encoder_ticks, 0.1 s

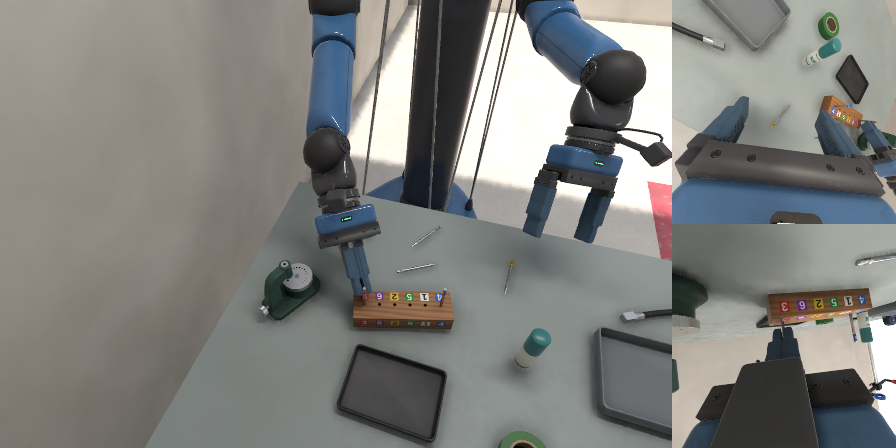R joints -21 19 57 35 -28 137, 642 66 60, 62 53 -58, -64 77 0, 3. L joints 22 -15 115 13 -64 -164, 462 320 115, 61 3 -79, 51 -77 37, 94. Torso joints 768. Camera 946 198 610, -56 -31 -76, -42 91 -6
1806,2266,2698,2443,1734,3611,3,2294,1883,3352,2192,1316,186,94,768

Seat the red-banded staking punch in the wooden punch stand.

1806,2266,2697,2443,1734,3611,18,2294,1883,3352,2192,1316,186,94,768
